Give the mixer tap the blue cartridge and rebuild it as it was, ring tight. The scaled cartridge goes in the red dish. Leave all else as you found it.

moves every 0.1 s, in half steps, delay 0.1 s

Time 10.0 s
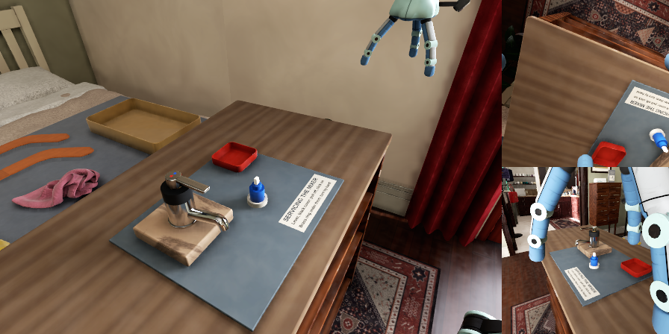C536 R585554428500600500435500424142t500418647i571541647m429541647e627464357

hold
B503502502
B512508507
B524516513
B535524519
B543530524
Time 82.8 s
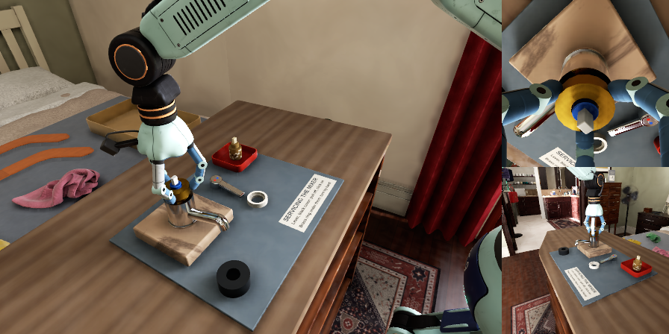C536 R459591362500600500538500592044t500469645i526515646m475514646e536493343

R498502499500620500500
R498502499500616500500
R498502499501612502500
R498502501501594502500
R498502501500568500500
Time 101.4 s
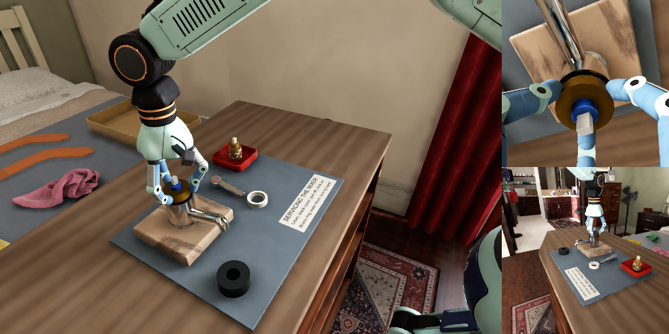C536 R459591362500600500400500501043t500470646i526514646m475517646e536493343

R500500500500612500500t500530486i462481476m535476476
R500502500500618500500t500529486i463481477m534476477
R500504500500618500500t500528486i464481477m533477477
R500506500500616500500t500528487i464481478m533477478
R500506500500618500500t500527487i465482478
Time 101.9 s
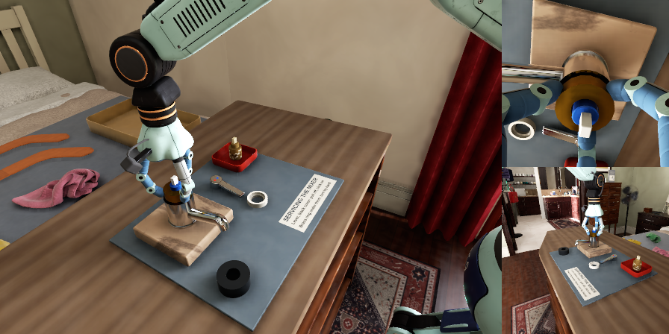C536 R459592362499600500454500589044t500470646i526514646m475516646e536493343

R500506500499614498500
R500506500499602498500
R500506500500586500500
R499506498500574500500t500528487i464482478m533476477
R499506498500568500500
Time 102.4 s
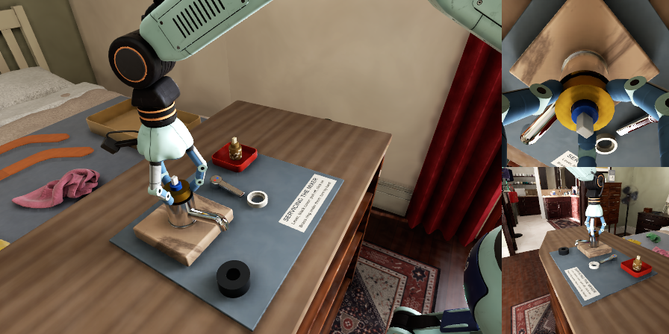C536 R459592362500600500541500591044t500470646i526514645m475517646e536494343

R499506498500562500500
R499506498500552500500i462484478m532474477
R499506498500532500500i461487477m531472477
Ri460489478m529470478
hold
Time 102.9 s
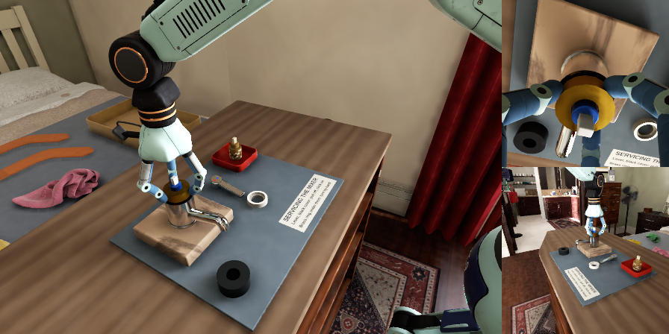C536 R459592362500600501571500570044t500470646i528510645m478520645e536494343

Ri460490478m528468478
R500506500500504500500
R500506500500514500500i459491478m527467478
R499506498498526501500
R499506498498530501500
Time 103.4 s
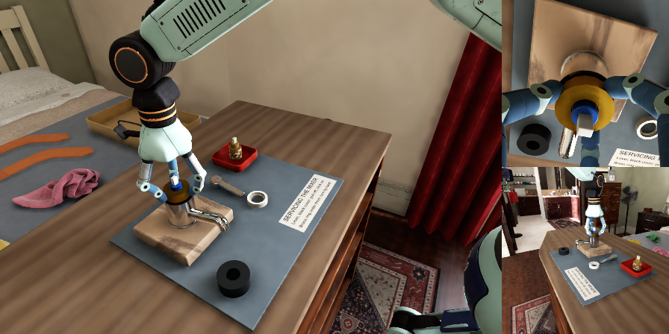C536 R459592362500600500577500564044t500470646i527511645m477520645e536493343

R499506498500530500500i459492478m527466477
R499506498499520498500
Ri459494478m526465477
hold
Ri459495478m526464476
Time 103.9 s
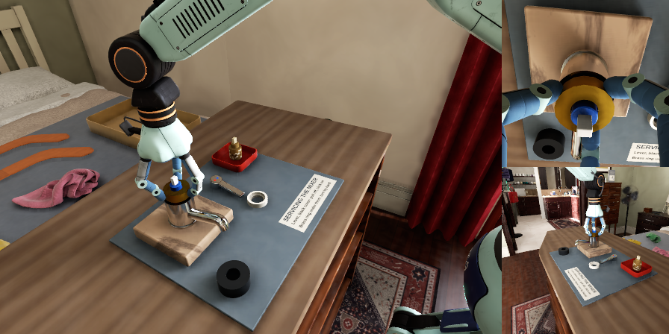C536 R459592362500600500584500554044t500470646i527512645m477520645e536494343

Rt500522491i466493484m524471483
R499502498t500508498i489497497m509491497
R499500498500504500500t500499500i501500500m499500500
Rt500497500i502501500m497501500
R499500498500502500500t500495500i503503500m495501500
R500494500t500488500i509509500m488503500
R500484500t500491500i510511500m487501500
